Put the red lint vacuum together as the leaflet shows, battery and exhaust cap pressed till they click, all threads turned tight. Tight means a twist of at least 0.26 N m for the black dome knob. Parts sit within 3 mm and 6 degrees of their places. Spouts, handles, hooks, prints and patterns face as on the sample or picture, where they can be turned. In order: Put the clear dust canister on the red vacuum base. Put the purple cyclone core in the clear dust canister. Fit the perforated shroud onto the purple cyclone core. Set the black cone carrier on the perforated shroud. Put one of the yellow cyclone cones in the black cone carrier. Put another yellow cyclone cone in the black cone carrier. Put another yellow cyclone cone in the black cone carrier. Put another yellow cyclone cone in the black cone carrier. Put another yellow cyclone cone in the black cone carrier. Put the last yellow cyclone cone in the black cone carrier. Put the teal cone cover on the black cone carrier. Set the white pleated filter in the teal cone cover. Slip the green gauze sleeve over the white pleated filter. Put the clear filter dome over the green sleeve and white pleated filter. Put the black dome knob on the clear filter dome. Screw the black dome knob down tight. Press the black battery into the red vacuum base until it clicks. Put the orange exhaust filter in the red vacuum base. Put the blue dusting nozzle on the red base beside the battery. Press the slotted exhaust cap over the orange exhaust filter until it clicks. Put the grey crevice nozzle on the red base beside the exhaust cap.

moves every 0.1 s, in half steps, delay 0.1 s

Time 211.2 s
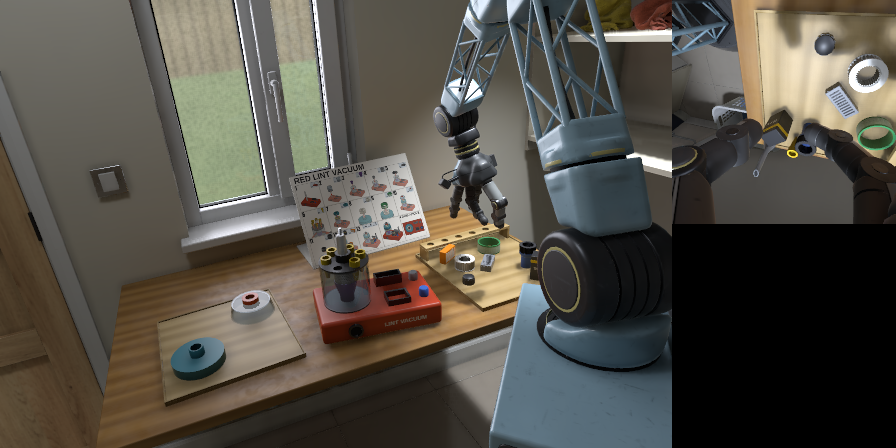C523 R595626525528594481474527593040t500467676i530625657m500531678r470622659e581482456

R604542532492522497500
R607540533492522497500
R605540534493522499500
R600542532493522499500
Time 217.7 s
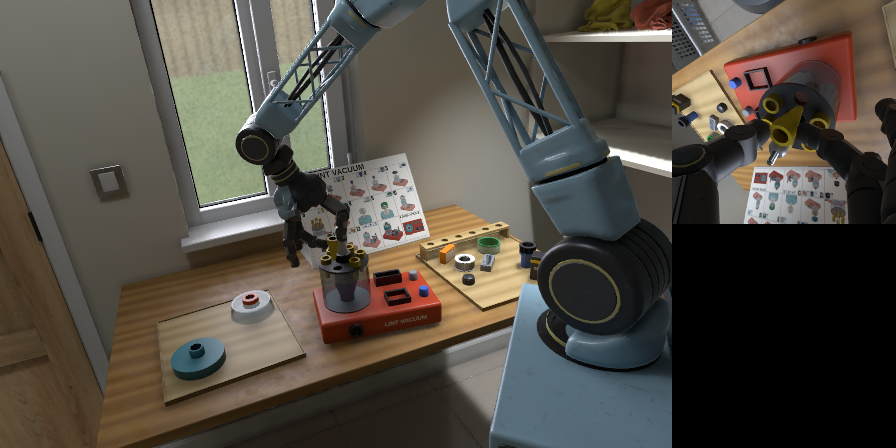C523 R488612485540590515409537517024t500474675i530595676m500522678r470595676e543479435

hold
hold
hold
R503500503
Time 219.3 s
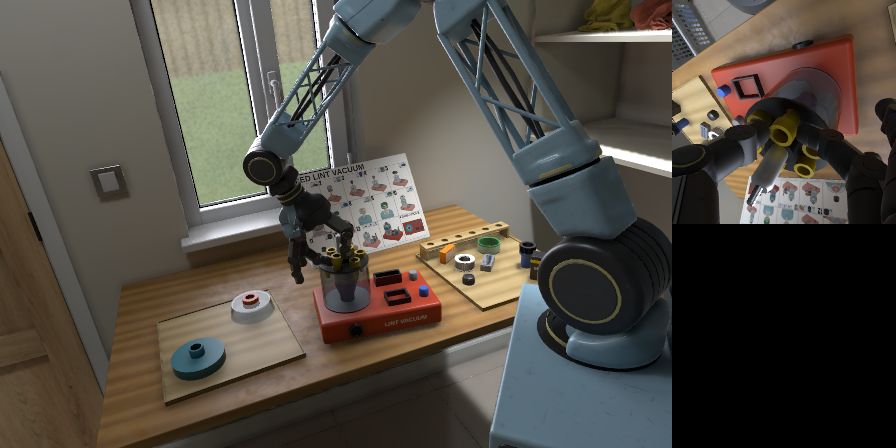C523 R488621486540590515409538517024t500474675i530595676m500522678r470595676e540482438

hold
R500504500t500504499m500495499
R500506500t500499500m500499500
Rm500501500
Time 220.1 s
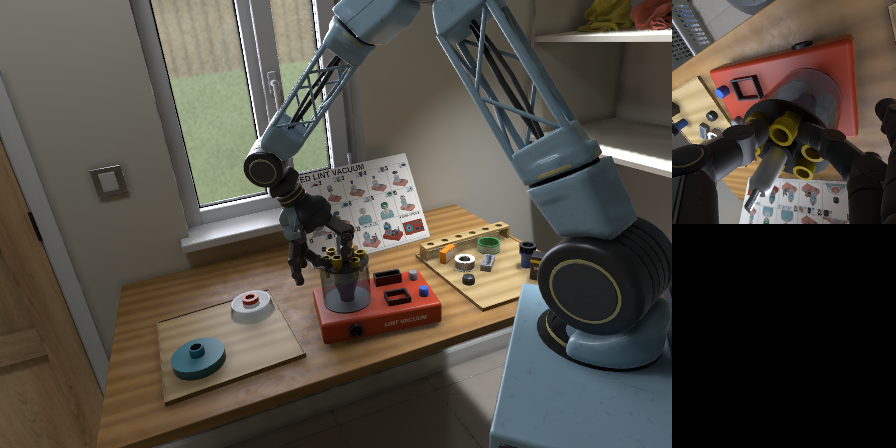C523 R488622486540590515409538517028t500472676i530595676m500524678r470595676e540482438

hold
Rt500499500i500502499r500502499
Rt500497500i500515492m500504500r500515492
R500498500i500517491m500505500r500517491
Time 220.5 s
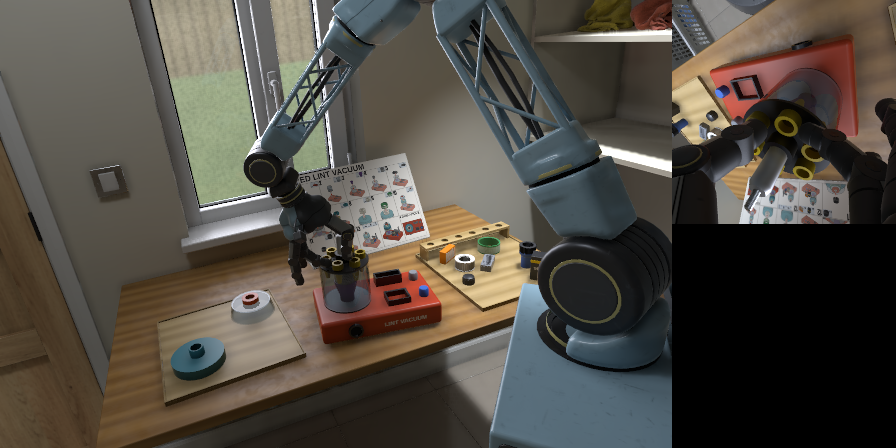C523 R488622486540590515409538517030t500471676i530595676m500525678r470596676e540482438

Ri500520488m500504500r500517490
Ri500516489r500515489
Ri500513490r500513490
Ri500508493r500510492
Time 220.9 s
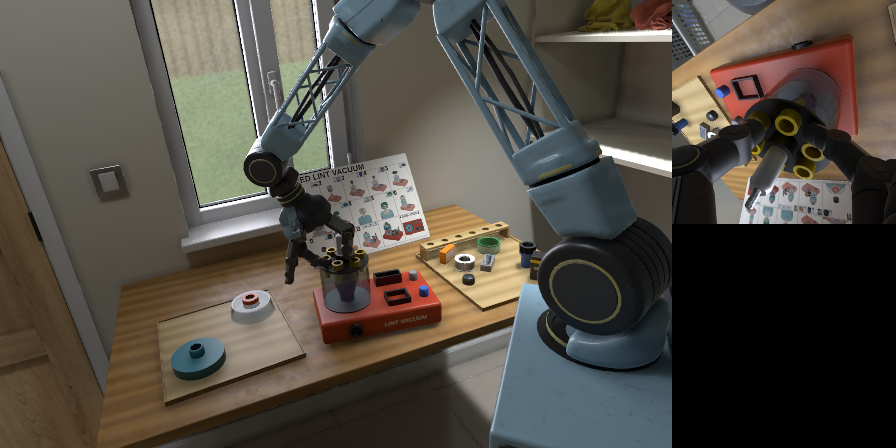C523 R488621486540590515409538517037t500469676i530618663m500529678r470616663e540482438

hold
Ri500502498r500503498
Ri500505496
hold
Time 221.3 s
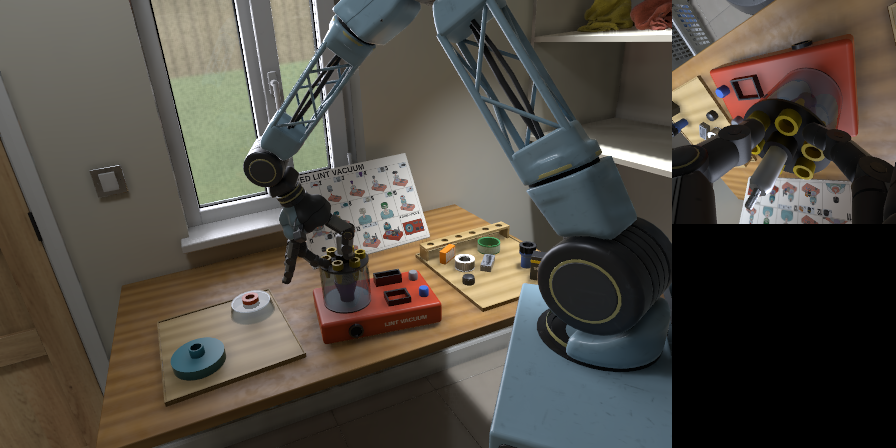C523 R488621486540590515409538517037t500469676i530621660m500529678r470625657e540482438

R500498500i500503497
R497486497
R487476495499500503500
R459488489499500507500
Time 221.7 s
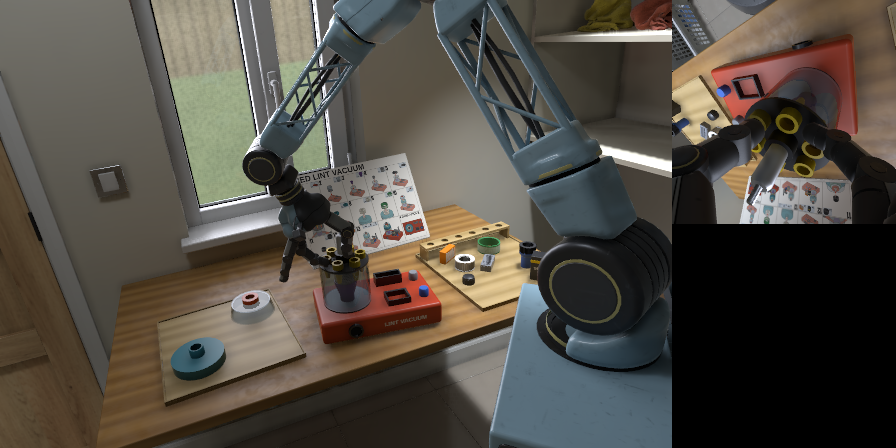C523 R488620485540590515409537517037t500469676i530625657m500529678r470625657e540482438

R430510484498502510500
R406528478495502513500
R399534475493502514500t500499500m500502500e458536528
R398536473494502516500t500495500m500505500e456538529
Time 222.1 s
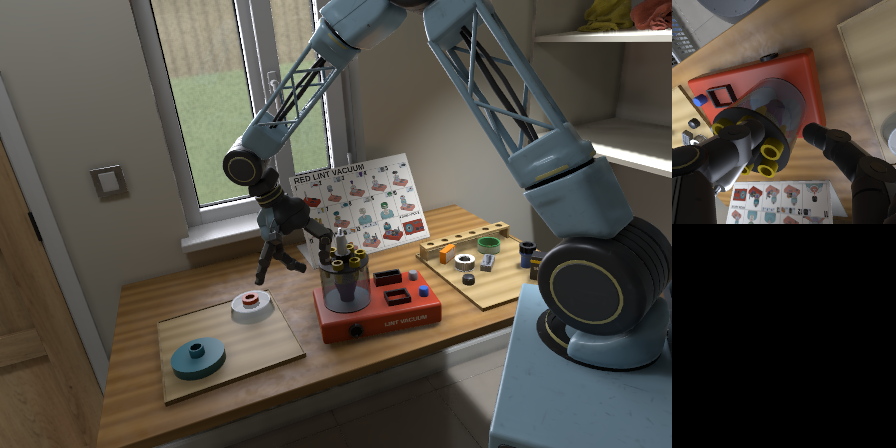C523 R473622482533594512406531517037t500468676i530625657m500529678r470625657e536485439

R398538473495502515500e454540524
R395538472496502517500
R396538474494502518500
R396538474494502518500
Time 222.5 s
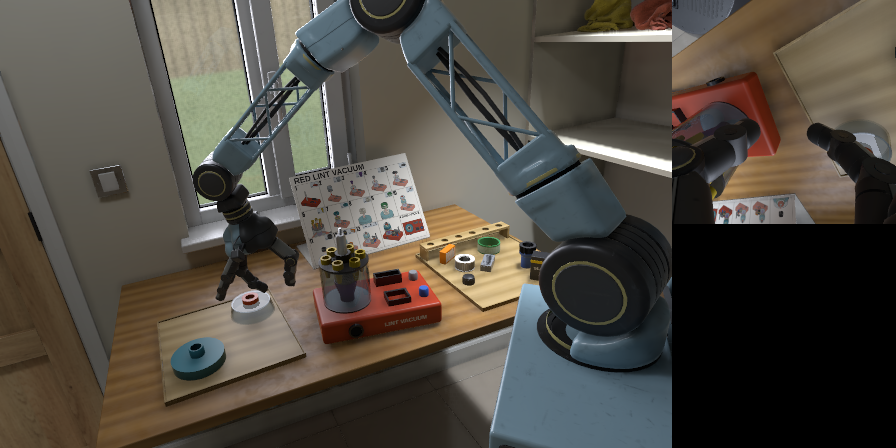C523 R451630476524597508404522517046t500464676i530625657m500534678r470625657e526493444

R396538474494502518500
R395536472494502518500
R398536473496502517500
R396538474496502517500
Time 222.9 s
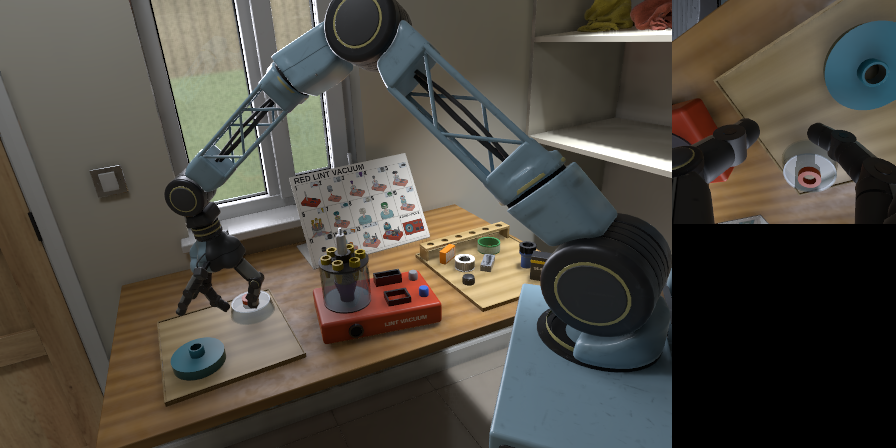C523 R426639470512599504402511518046t500464676i530625657m500534678r470625657e512506447

R398538473496502517500e453554513
R408540478495502515500e458554513
R424540484495502515500
R452540488
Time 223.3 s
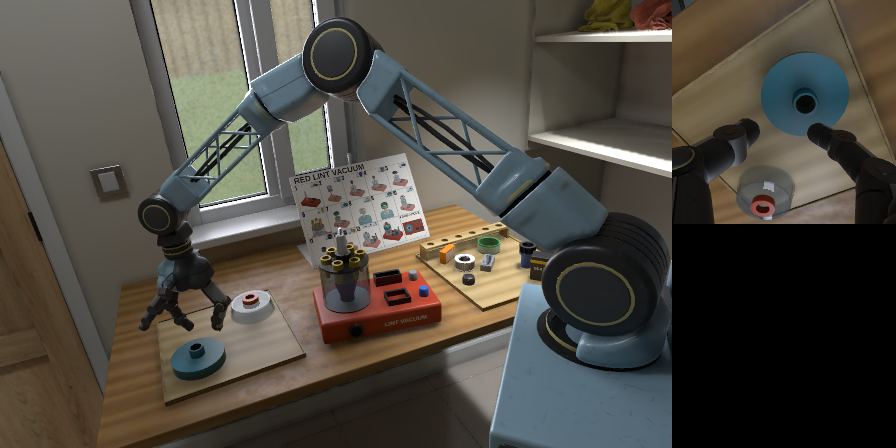C523 R409646466504600501402504520046t500464676i530625657m500534678r470625657e504514449

R478534494
R496520500
hold
hold
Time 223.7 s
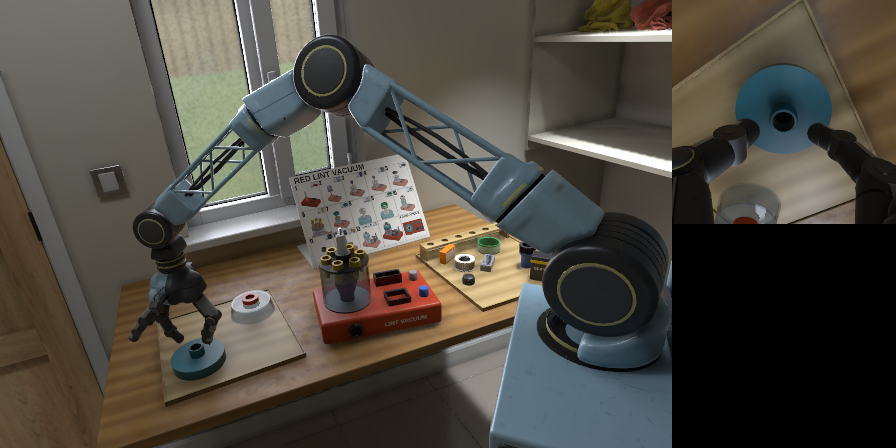C523 R404652464501600500402501520047t500464676i530625657m500534678r470625657e500520450

R500500500
R500504500
R503518501
R505532502t500502500m500498500
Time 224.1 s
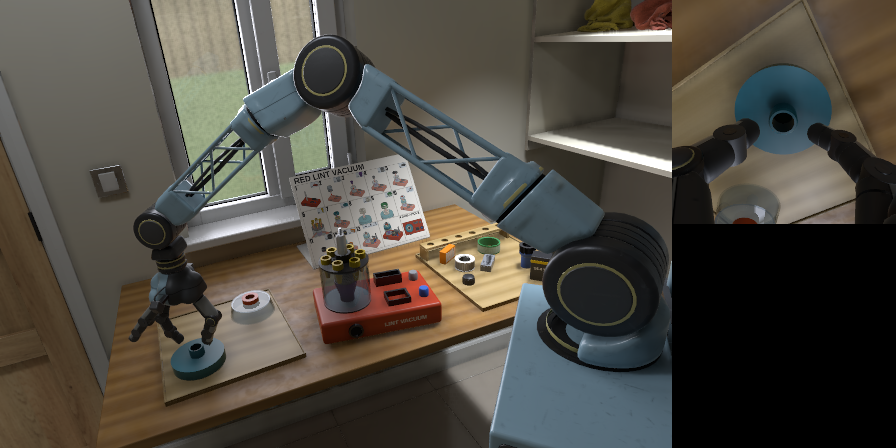C523 R404653464500600500402500520047t500464676i530625657m500534678r470625657e500521450

R503538503t500505500m500494500
R501532502t500509500m500491500
R500520500t500511500m500489500
Rt500501500m500498500
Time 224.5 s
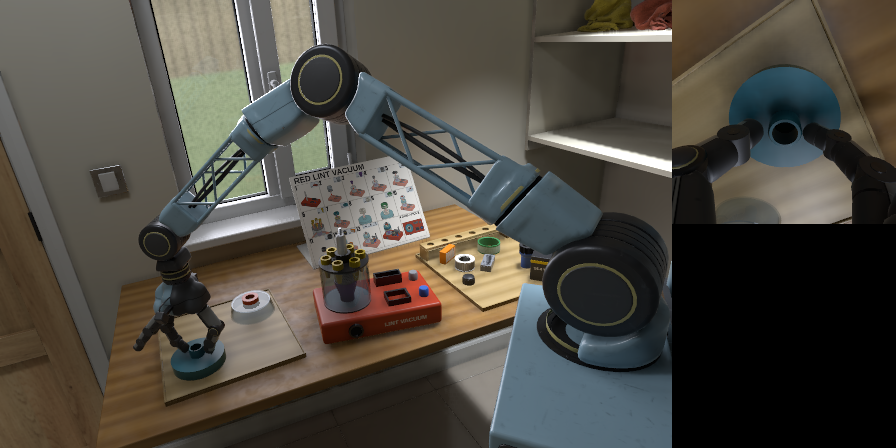C523 R404660465501600500402500520035t500469676i530625657m500528678r470625657e498524451

Rt500502499i500498502m500495498r500499501
Rt500504498i500493506m500490496r500495504
Rt500508497m500486495r500491508
Ri500492506m500488496
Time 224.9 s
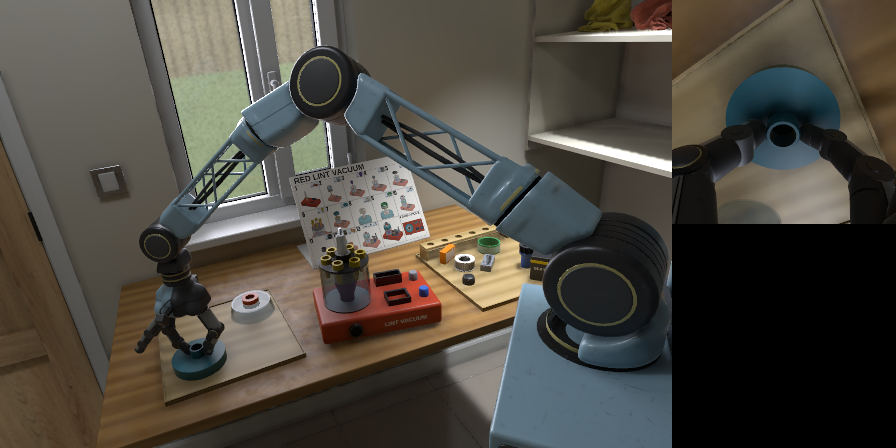C523 R405660465501600500402500520029t500472675i530620661m500524677r470620661e498524451

R500496500t500509498i500492506m500487496r500492506
R503480503i500492506r500492506
R511458506i500492505r500492506
R531438517500502500500i500492505r500492505
